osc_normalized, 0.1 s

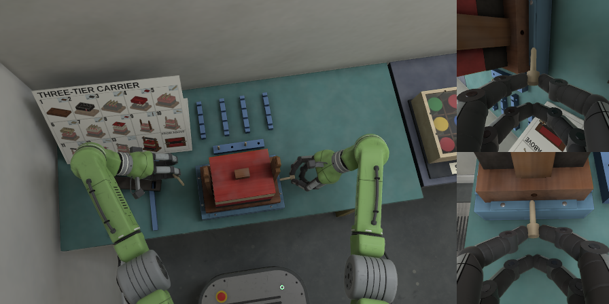R 483 -165 53, -1 60 -80, 100 1 0, 7, tips 18 -10 146, 18 12 146, -18 5 145, -18 -5 145. L 552 193 102, -1 -71 -70, 2 70 -71, 7, tips 18 11 146, 18 -12 146, -18 -4 145, -18 5 145. Base. Camera 268 67 1235, 26 -3 -96, -14 -99 -1

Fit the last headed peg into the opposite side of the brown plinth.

[0.000, 0.000, 0.000, 0.000, 0.000, 0.000, 1.00, 0.000, 0.000, 0.000, 0.000, 0.000, 0.000, 0.000, 0.000, 0.000, 0.000, 0.000, 0.000, -0.054, 0.029, -0.023, 0.001, 0.192, 0.176, 1.00, 0.000, 0.000, 0.000, 0.000, 0.000, 0.000, 0.000, 0.000, 0.000, 0.000, 0.000, 0.000, 0.000, 0.000, 0.000]
